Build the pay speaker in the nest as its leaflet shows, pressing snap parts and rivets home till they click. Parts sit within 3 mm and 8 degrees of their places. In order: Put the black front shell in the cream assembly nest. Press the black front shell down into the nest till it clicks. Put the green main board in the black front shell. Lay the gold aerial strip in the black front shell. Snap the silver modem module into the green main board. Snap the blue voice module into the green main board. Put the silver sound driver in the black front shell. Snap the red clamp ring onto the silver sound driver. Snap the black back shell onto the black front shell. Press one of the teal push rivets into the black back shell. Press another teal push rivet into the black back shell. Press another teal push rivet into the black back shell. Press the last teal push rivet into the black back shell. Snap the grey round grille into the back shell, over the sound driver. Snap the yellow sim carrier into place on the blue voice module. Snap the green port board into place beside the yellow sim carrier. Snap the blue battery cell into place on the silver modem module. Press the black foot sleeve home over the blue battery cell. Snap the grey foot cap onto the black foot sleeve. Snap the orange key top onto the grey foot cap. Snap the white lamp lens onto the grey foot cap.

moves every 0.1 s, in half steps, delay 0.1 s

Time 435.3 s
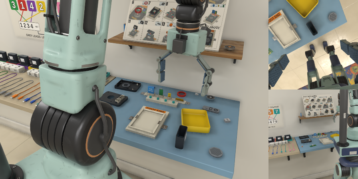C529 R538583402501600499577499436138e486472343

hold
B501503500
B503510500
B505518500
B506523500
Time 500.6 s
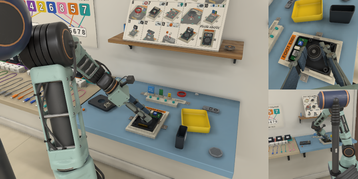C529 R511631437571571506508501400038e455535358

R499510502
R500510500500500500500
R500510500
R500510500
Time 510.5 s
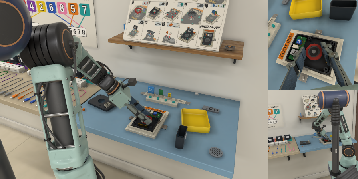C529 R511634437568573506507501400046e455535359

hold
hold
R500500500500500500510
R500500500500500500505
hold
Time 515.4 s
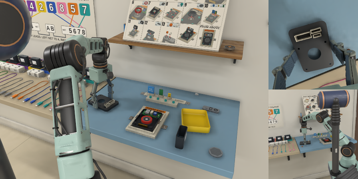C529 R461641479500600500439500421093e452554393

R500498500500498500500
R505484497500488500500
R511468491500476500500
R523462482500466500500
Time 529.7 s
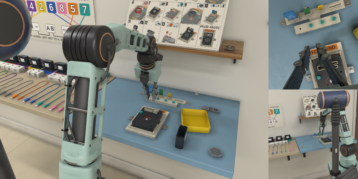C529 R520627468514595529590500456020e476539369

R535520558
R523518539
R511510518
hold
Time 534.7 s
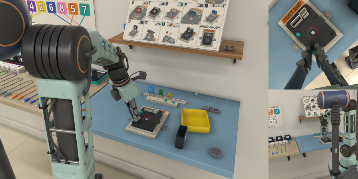C529 R500630431527594519557501418010e468531337

R500510500
R500512500
R500516500
R500518500
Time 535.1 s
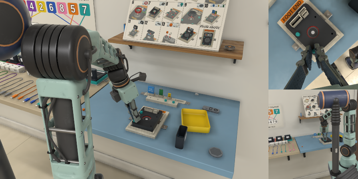C529 R500631431527594520557501418010e468531337

R500522500
R500524500
R499502502
hold
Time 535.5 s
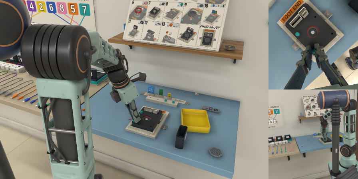C529 R500631431527594520557501418010e468531337

hold
hold
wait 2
R500502500500500500510
hold
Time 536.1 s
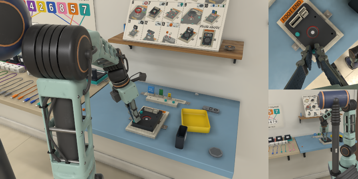C529 R500631431527594519557500418010e468531338

hold
hold
R503492505500498500500
R510476514500494500500
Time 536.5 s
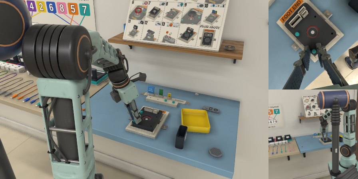C529 R500631431527594519557500418020e468531338

R525472532500490500500
R545482555500482500500
R561494577500476500500
R572498589500472500500
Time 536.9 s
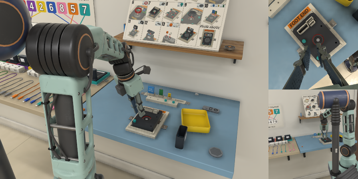C529 R506626438525594521563500423020e468531343

R578500595502470501500
R581502599503468499500
R578506595503470499500
R573512592503472499500
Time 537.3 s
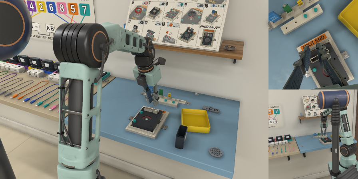C529 R522626458520595525579500438020e473536364

R561516577503474499500
R546520559503480499500
R530518537503488499500
R513510517503494499500
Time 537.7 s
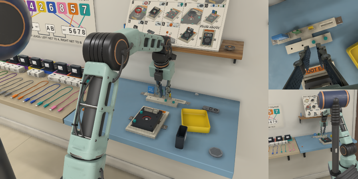C529 R536630475515595528589500454020e483546380

hold
R500498500
hold
R499504502
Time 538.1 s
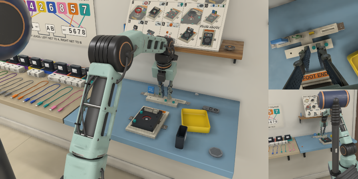C529 R538631477514595529590500457020e485547382

R503510505502500501500
R504516506
R504520506
R502518507
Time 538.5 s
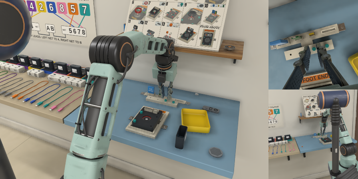C529 R538633478514595530590500457020e485548383

R503512505
R501506503
hold
hold
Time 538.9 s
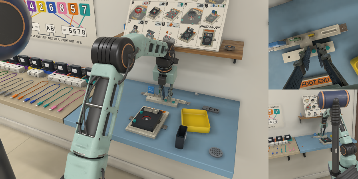C529 R539636479514594530590500457020e486549384

hold
R500500500500500500480
hold
hold
hold
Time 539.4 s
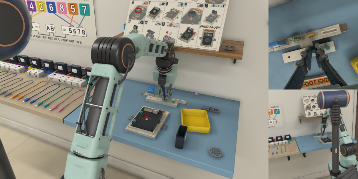C529 R539636479514594530590500457011e486549384

hold
hold
R500490500
R499470497500498500500
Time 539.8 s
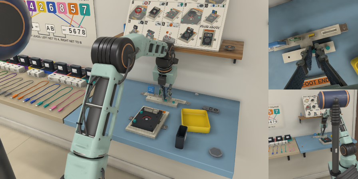C529 R539636479514594530590500457010e486549384

R494452487500494500500
R486444466500486500500
R476450439500480500500
R468462413500476500500
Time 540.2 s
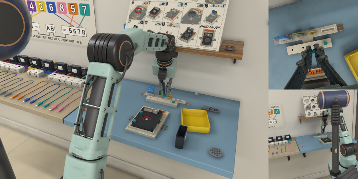C529 R537626474512594531593500463010e485545379

R460478398499474502500
R457492395499474502500
R456500393497474501500
R456504393497472501500
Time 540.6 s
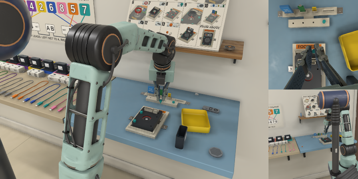C529 R528622452506594534598500482010e479535359

R457508395497474501500
R462514405497476501500
R468518420497480501500
R475520441497484501500
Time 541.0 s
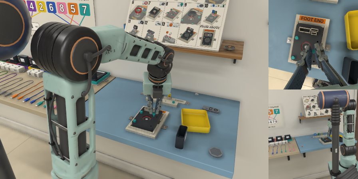C529 R519624430500594534600500501010e471531340

R485518461497488501500
R495510484
hold
hold
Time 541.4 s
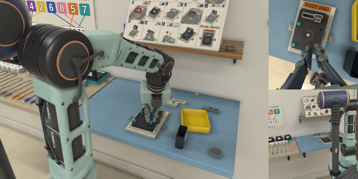C529 R516627423497594533600501508010e468531334

R500500500
R500502500
R502504501
R502508501
R503510499
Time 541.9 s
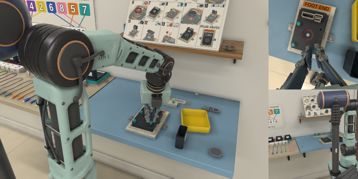C529 R516627424497594533600501508010e468531335

R501510498
R500510500
R500512500498500499500
R500512500
